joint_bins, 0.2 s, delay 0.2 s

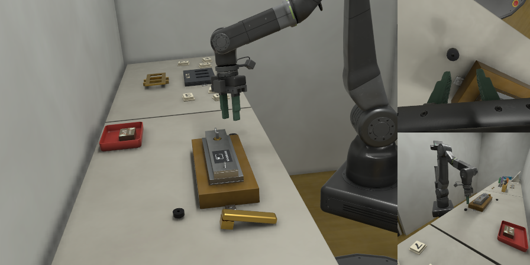R joints -32 20 89 9 73 -45, 426 194 937, -10 11 -99, -96 26 13, 41. Torso joints 329. Base. Camera -263 1185 1394, 59 -71 -39, -79 -61 -9

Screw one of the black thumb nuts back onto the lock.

124 131 135 118 117 101 94 128 128 128 128
